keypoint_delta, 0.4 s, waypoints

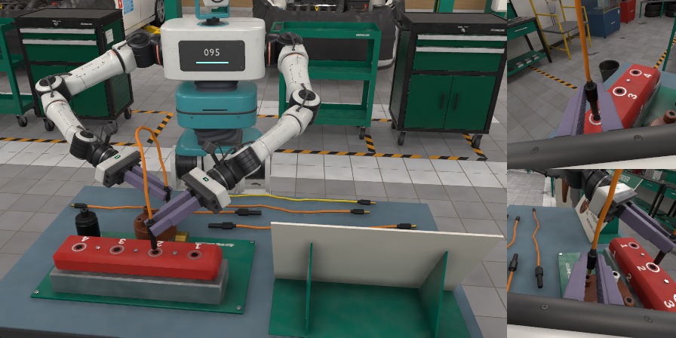R -229 588 1010, 86 33 -39, -41 0 -91, 15. L -221 573 840, -77 33 -55, -58 0 82, 19. Base. Camera 759, 0 46 89, 100 1 0

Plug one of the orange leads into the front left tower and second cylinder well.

R500521501495501487507501514 L501530502510501484488501515 B500500500
